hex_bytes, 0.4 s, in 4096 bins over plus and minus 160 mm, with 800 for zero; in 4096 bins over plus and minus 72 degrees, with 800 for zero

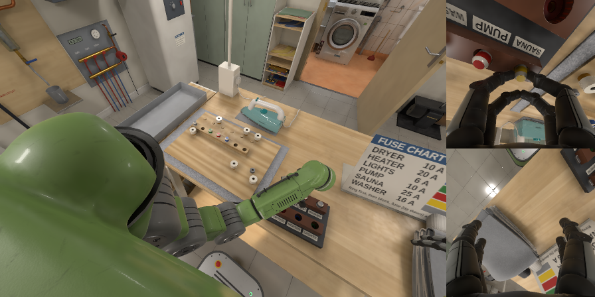R 591 562 24, 0 100 1, -29 -1 96, 126, tips 18 -74 147, 18 74 147, -18 74 147, -18 -74 147. L 290 704 332, 4 95 32, -99 1 12, 16, tips 18 16 146, 18 -16 146, -18 -5 142, -18 6 142. Base. Head 37 53. Camera 767, 0 80 61, 100 0 0

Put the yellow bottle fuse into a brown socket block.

800800800800800800000800800800800800800800800800800800800801803804800800800D787FF8D68518006EF86C80075884780089B847800800800800800
